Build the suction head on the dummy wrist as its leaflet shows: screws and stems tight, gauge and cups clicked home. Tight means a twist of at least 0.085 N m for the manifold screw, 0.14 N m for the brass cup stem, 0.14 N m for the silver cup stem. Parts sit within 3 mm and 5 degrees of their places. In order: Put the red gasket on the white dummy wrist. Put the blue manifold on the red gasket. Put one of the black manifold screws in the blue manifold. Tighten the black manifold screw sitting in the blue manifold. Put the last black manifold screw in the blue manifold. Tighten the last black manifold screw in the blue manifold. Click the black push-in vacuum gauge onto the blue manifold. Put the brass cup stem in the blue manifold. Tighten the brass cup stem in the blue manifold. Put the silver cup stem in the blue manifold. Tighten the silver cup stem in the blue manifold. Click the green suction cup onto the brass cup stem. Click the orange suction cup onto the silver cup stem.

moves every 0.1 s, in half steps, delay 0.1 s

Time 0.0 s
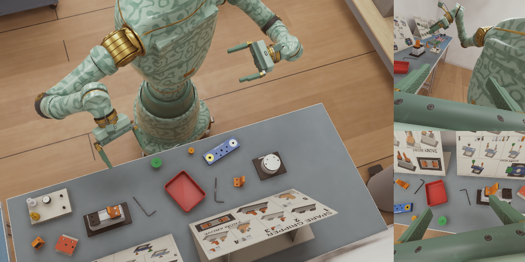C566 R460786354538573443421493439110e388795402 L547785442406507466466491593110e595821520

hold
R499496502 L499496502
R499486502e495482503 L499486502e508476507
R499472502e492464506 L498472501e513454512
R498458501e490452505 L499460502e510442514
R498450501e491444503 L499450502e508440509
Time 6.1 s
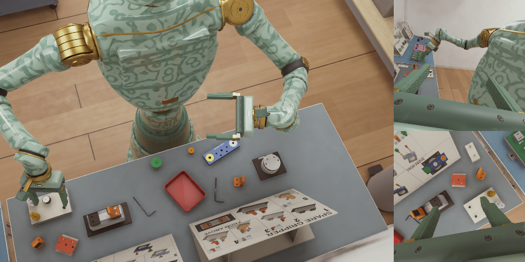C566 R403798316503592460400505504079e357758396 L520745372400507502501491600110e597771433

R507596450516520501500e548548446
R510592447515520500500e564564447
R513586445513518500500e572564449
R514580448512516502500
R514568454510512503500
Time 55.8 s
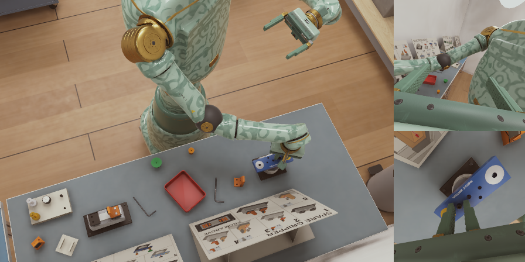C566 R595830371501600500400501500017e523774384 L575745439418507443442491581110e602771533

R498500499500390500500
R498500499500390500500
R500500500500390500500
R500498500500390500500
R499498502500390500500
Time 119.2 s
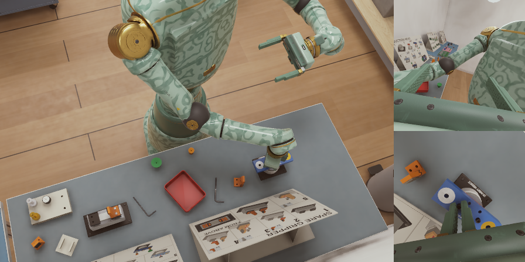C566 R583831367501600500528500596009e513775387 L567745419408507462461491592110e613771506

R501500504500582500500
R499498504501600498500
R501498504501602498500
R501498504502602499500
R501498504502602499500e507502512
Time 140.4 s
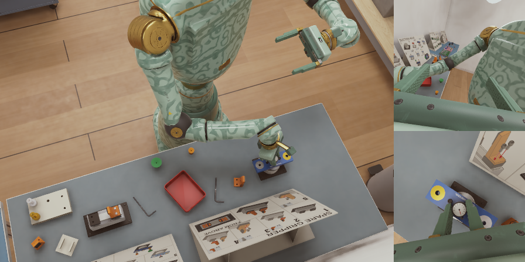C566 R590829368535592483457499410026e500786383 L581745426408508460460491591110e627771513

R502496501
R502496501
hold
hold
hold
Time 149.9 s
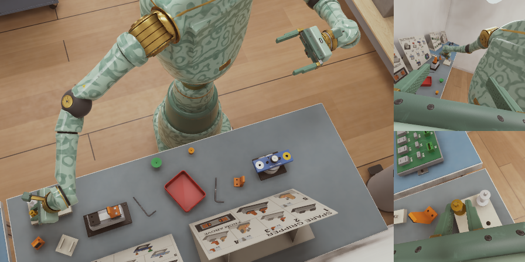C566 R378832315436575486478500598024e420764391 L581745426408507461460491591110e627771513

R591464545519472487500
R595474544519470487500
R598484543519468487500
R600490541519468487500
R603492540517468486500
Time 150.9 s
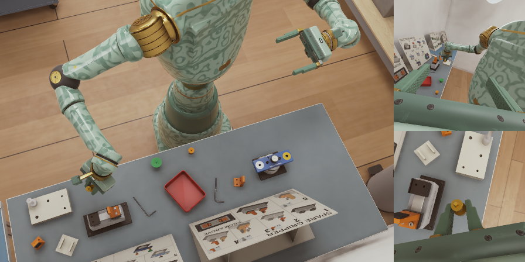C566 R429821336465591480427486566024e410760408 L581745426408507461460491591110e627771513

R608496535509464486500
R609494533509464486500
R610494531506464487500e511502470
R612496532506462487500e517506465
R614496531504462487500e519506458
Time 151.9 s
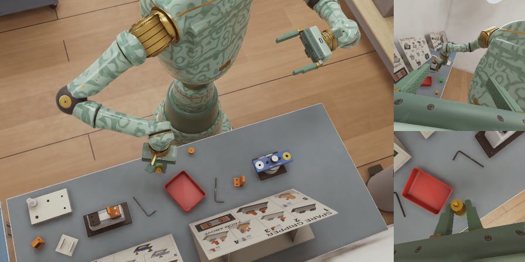C566 R487818354499597476400499504024e419761389 L581745426408507460460491591110e627771513

R615492527498462487500e565556474
R616492525496464486500e572564484
R618492526494464486500e578564490
R618490524493462488500e583558494
R616492523491462487500e589552498
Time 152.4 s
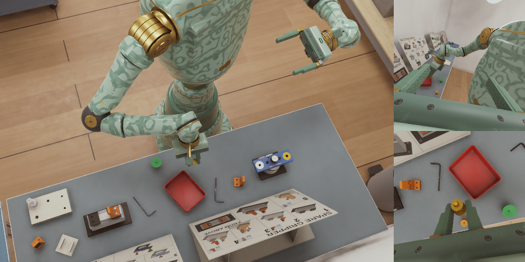C566 R517816361516596475405509471024e437776382 L581745426408507461460491591110e627771513

R617492521490462486500e586546499
R617492521489464488500e587540502
R617490521487464488500e587532502
R618492519487464488500e584524500
R616494519485464487500e582516500
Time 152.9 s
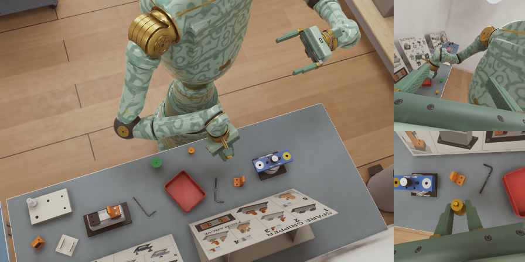C566 R547815366533591475421513440024e460787382 L581745426408507460460491591110e627771513

R616494519485466487500e577510501
R616494519483466486500e575504500
R616498517481466486500e573500499
R614502516481466488500e571496499
R610508515481468488500e569492500
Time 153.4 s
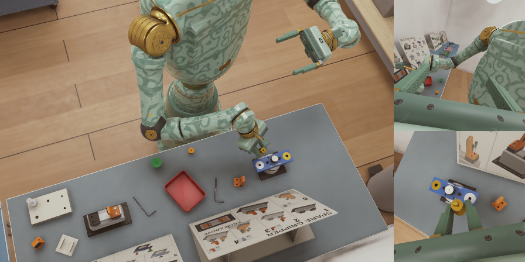C566 R577814371550584476445509417024e481790382 L581745426408507460460491591110e627771513

R603516513481472488500e562490502
R583526509485476489500e546492506
R558532507488482492500e532496506
R532530504491490495500
R514524502
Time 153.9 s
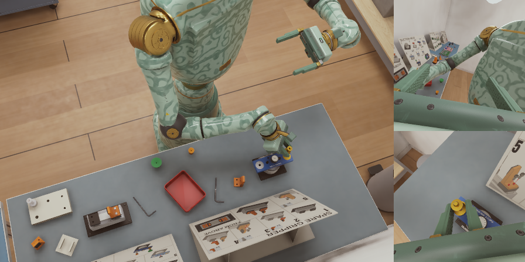C566 R601820374561576478465500406024e496788383 L582745426408507460460491591110e627771513

R506512502499498498500
hold
hold
hold
R499500498
R499504496
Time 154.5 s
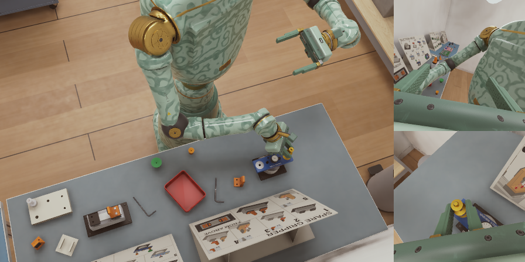C566 R603824374563574477467499405024e497788384 L582745426408507460460491591110e627771513

R499506496
R499508498500502500500
R500510500
R499512502
R499510502
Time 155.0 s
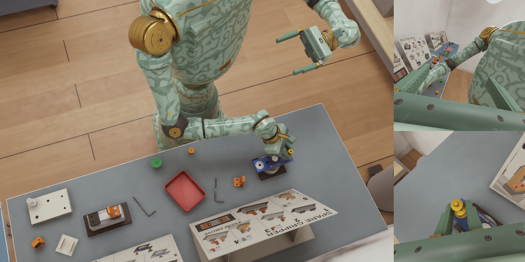C566 R603826373563574477467499406024e497788384 L582745426408507460460491591110e627771513

R498506499
hold
R500504500
hold
R500500500
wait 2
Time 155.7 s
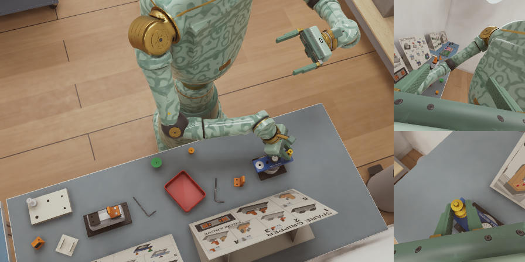C566 R603827373563574477467499406024e497788384 L581745426408507460460491591110e627771513

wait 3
R500500500500500500512
hold
R500498500
hold
R500498500501500502500
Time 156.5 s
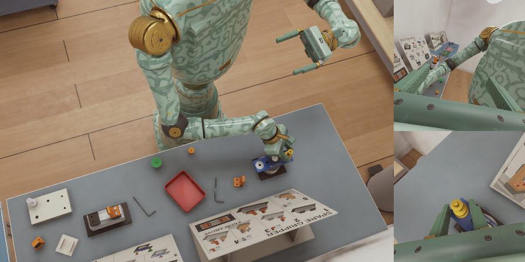C566 R603827373563574477467499406036e497788384 L582745426408507460460491591110e627771513

R498496499505500512500
R498494499509500524500
R498496499512500529500
R500500500512500531500
R498500501510500530500
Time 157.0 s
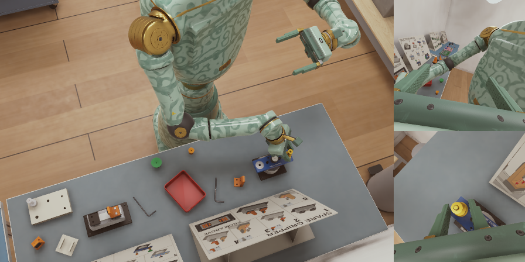C566 R603826373552584482467500406036e503785383 L582745426408507460460491591110e627771513

R497500503512500531500
R498502501511500533500
R498502499511500533500
R498500501512500531500
R496500501510500530500
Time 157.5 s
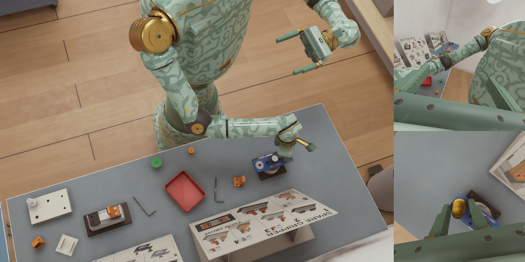C566 R603827373525596491467500406036e517778384 L581745426408507460460491591110e627771513

R496504501510500530500
R497506503510500530500
R497504503506500521500
hold
hold
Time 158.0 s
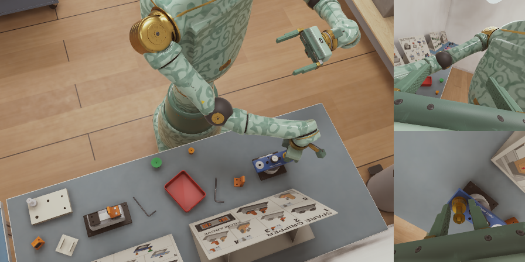C566 R602828374500600500466500406036e531767388 L582745426408507460460491591110e627771513

hold
hold
hold
R500500500501506498478
R500498500501518498500
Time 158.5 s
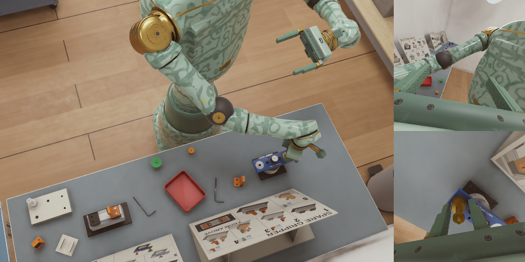C566 R602828374500600500466500406036e531768388 L582745426408507460460491591110e627771513

R499498502500552500500
R500498500500588500500
R500498500500606500500
R500498500500610500500
R500498500500610500500
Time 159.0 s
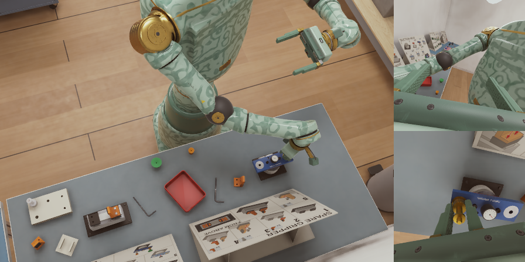C566 R602828374501600500421501439024e531769390 L582745426408507460460491591110e627771513

R500498500500608500500
R500498500500608500500
R500498500500608500500
R500498500500610500500
R500498500500610500500
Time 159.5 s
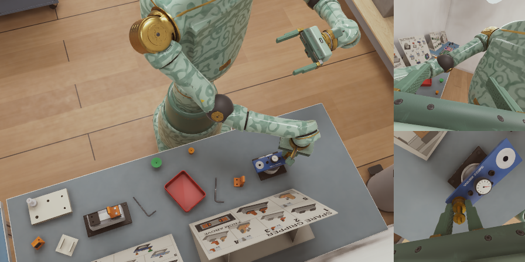C566 R602829374501600500406500535024e532770392 L581745426408507460460491591110e627771513

R500498500500608500500
R500498500500608500500
R500498500500610500500
R502498501500610500500
R502498501500608500500
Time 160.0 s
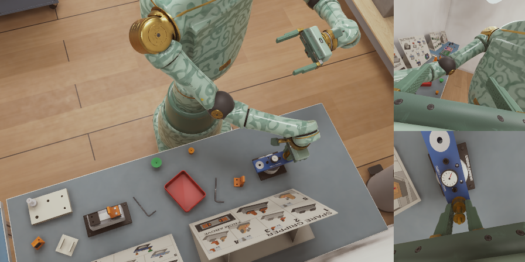C566 R602829374500600500481500598024e533772396 L581745426408507460460491591110e627771513

R502498501500608500500
R500498500500610500500
R501498498501610498500e503502509
R501498498501608498500
R501498498500608500500e502500507
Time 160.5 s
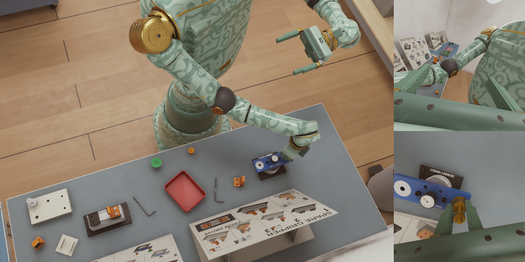C566 R602829374500600500573500568024e534772400 L582745426408507460460491591110e627771513

R501498498500610500500
R501498498498610499500e500502500
R501498498498608499500
R501498498500608500500e502498507
R501498498500608500500
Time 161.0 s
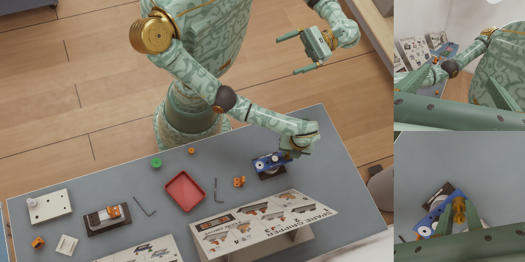C566 R602829374500600500597500474024e535772402 L582745426408507460460491591110e627771513

R501498498498602499500
R500498500498564499500
R500498500500524500500
hold
hold
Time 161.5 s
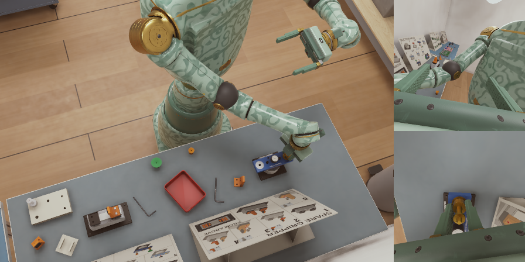C566 R602829374500600500558500418024e536772405 L582745426408507460460491591110e627771513

R500498500500494500510
R500498500500482500500
R498500499500446500500
R498500499500410500500e489502482
R499500502500392500500
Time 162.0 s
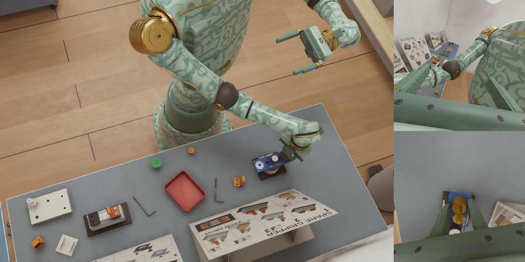C566 R602829374500600500572500431034e536772404 L582745426408507460460491591110e627771513

R499500502500390500500
R499500502500390500500
R498500499500390500500
R498500499502390501500
R500498500502390501500
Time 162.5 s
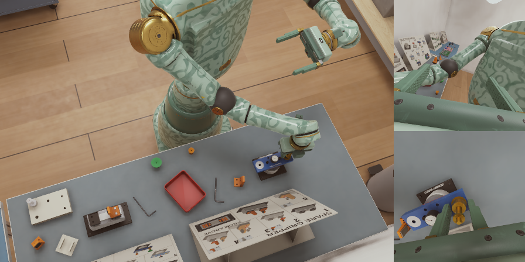C566 R602829374500600499597500524034e534772400 L582745426408507460460491591110e627771513

R500498500500392500500
R499500502500392500500e492496479
R498500501500390500500
R498500499500390500500
R500498500502390501500
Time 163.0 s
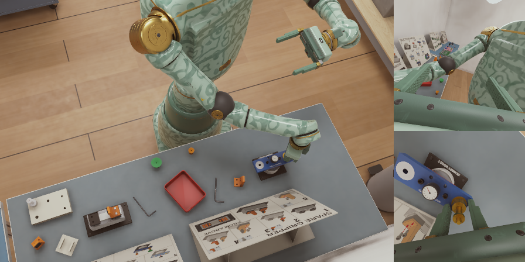C566 R602829374500600500530500595034e532772395 L582745426408507460460491591110e627771513

R500498500502390501500
R500500500500390500500
R498500499500390500500
R498498499500390500500
R499498502500390500500
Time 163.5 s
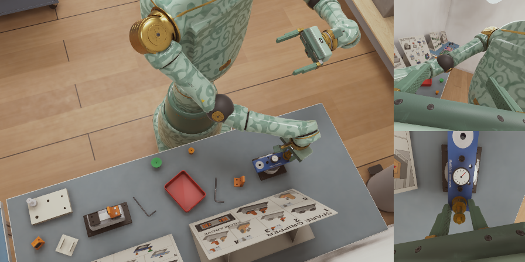C566 R602829374500600500434500575034e532770392 L582745426408507460460491591110e627771513

R499500502500390500500
R500500500500390500500
R498500499500390500500
R498498499500390500500
R500498500500390500500
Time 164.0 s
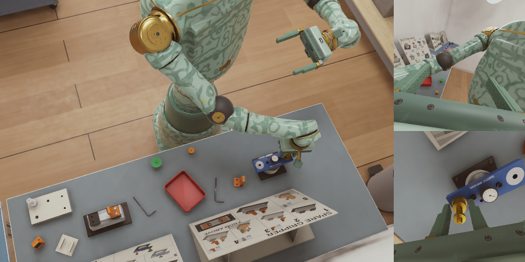C566 R602829374500600500401500483034e531769390 L582745426408507460460491591110e627771513

R500498500500390500500
R499500502500390500500
R500500500500390500500
R498500499502390501500
R498498499502400501480
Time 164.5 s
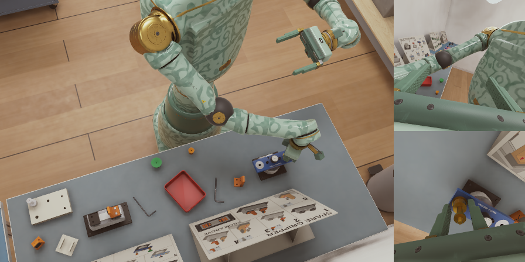C566 R602829374500600499464500407034e531767388 L582745426408507460460491591110e627771513

R500498500500442500500
R499500502501494498500
R500500500501550498500
R500500500500590500500
R500500500500608500500
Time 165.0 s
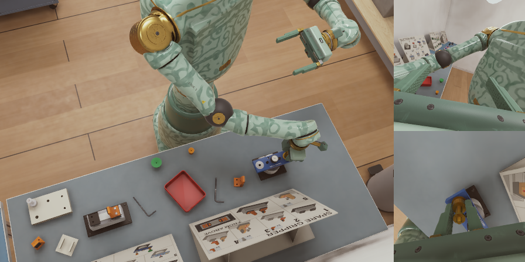C566 R602829374501600500493500400024e531767387 L582745426408507460460491591110e627771513

R500500500500612500500
R500500500500612500500
R500500500500610500500
R500500500500610500500e501500502
R500500500500610500500
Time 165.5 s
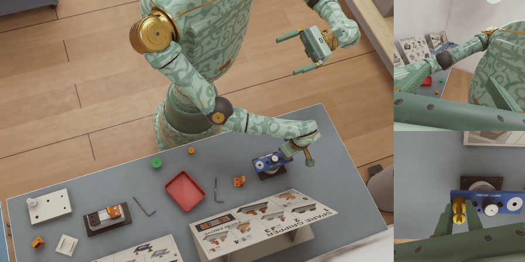C566 R602829374500600500407500463024e531768389 L582745426408507460460491591110e627771513

R500500500500612500500
R500500500500612500500
R500500500500610500500
R500500500500610500500
R500500500500610500500
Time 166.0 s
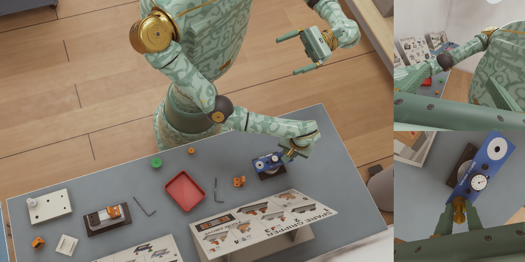C566 R602829374500600500420500560024e532770392 L581745426408507460460491591110e627771513

R500500500500610500500
R500500500500612500500
R500500500500612500500
R500498500500610500500
R500498500500610500500
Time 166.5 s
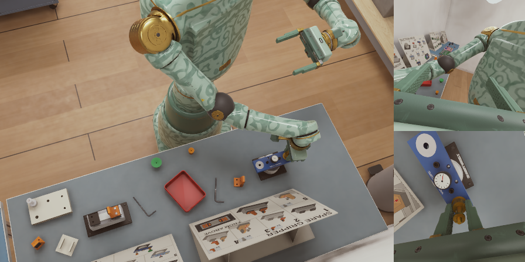C566 R602829374500600500501500600024e533771394 L581745426408507460460491591110e627771513

R500498500500610500500
R499498502500610500500e501504509
R499498502500612500500
R499498502500612500500
R499498502500610500500
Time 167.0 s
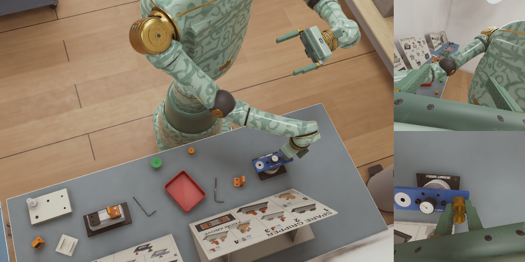C566 R602829374500600500586500551024e533772398 L582745426408507460460491591110e627771513

R499498502500610500500
R499498502500610500500
R499498502500610500500
R500498500500610500500e505498512
R500498500500604500500
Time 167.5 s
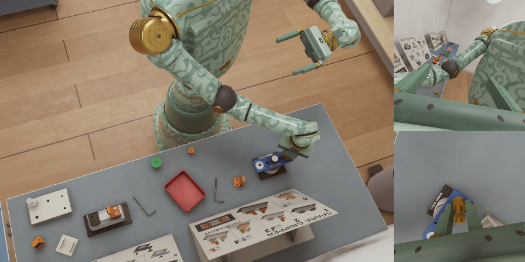C566 R602829374500600500588500453024e535773403 L582745426408507460460491591110e627771513

R500498500500566500500
R502498501500524500500
hold
hold
R500496500500494500510
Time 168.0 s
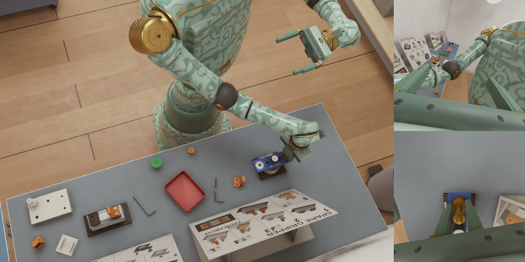C566 R602829374500600500555500416024e536772404 L581745426408507460460491591110e627771513

R500496500500480500500
R500496500500444500500
R499498502500410500500
R498500501500392500500
R498500499500390500500e490500478
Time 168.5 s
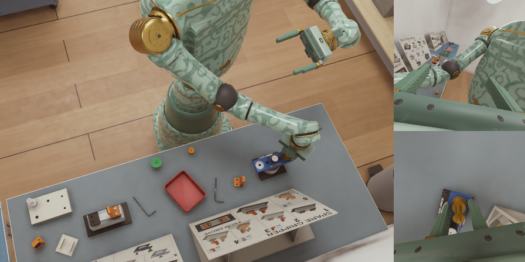C566 R602829374500600500582500443034e535772403 L582745426408507460460491591110e627771513

R498500499500390500500
R500500500500390500500
R499500502502388501500
R498500499502388501500
R500498500500390500500
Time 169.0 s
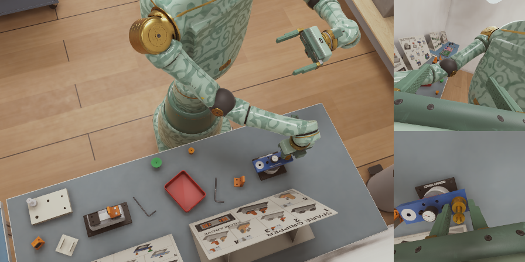C566 R602829374500600500591500541034e534772398 L582745426408507460460491591110e627771513

R499498502500390500500
R498500501500390500500
R498500499500390500500
R500498500500390500500
R500498500500388500500
